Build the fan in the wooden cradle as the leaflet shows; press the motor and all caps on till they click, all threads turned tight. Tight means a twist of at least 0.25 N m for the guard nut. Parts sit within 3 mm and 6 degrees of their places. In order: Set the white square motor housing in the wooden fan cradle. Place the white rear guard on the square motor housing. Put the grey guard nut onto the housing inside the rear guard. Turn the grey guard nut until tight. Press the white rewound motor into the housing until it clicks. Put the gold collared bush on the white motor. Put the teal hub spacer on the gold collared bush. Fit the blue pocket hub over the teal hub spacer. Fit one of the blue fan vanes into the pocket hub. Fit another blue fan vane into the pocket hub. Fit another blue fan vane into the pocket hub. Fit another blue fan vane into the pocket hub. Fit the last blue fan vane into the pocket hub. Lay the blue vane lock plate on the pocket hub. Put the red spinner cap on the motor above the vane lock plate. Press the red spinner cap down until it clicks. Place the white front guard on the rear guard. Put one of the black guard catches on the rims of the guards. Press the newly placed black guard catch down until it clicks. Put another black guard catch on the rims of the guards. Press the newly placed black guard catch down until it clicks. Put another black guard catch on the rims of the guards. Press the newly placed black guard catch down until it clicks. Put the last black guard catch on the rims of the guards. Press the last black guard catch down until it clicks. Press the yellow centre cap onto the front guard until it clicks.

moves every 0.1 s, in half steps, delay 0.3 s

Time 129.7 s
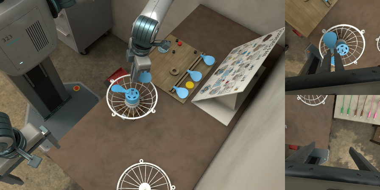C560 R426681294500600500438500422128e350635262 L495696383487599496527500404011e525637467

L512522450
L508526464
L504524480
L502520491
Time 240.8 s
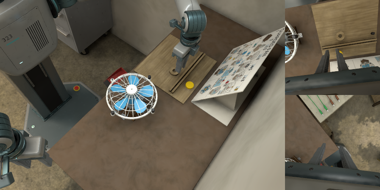C560 R426680293500600500400500490052e348631263 L549707409499600500563501578024e522642491

L570544631501498498500e472518569
L570542629
L569542626
L564538617
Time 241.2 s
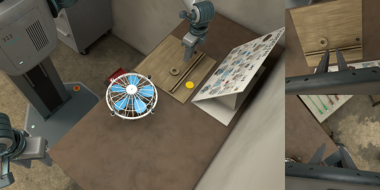C560 R426680293500600500400500490052e348631263 L561714430499600500563501578024e518647504

L551530593
L535522569
L520510538
hold
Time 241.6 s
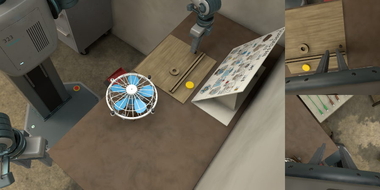C560 R426680293500600500400500490052e349631263 L570720447500600500562500578024e515649511

hold
L499498502
hold
hold
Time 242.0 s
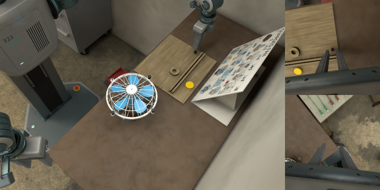C560 R426680293500600500400500490052e349631263 L574723453500600500562500578024e513651513

hold
hold
L497496497
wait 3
L498498499
hold
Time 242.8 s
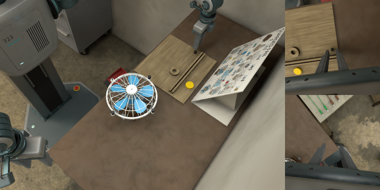C560 R426680293500600500400500490052e349631263 L574723453500600500562500578024e513651513

hold
L496512499
L496526499
L496546499499500502500
L498556499
L498552499
L498538499
